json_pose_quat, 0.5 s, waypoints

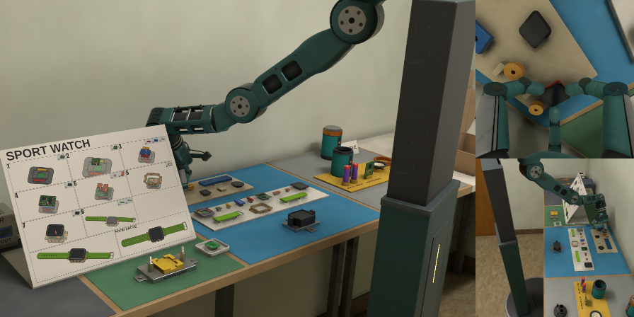R 581 22 15, 0 0 -100, -5 100 0, 39, tips 0 -27 137, 23 13 136, -25 14 137. Base. Camera -474 1323 694, 51 -80 -32, -83 -56 5
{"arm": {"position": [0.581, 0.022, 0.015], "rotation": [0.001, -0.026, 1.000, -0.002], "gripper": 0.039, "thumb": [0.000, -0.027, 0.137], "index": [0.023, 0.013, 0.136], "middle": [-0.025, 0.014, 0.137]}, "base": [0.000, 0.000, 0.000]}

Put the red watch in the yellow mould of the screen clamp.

{"arm": {"position": [0.571, 0.027, 0.040], "rotation": [0.063, 0.123, 0.989, 0.061], "gripper": 0.024, "thumb": [0.000, -0.019, 0.133], "index": [0.016, 0.009, 0.132], "middle": [-0.016, 0.009, 0.132]}}
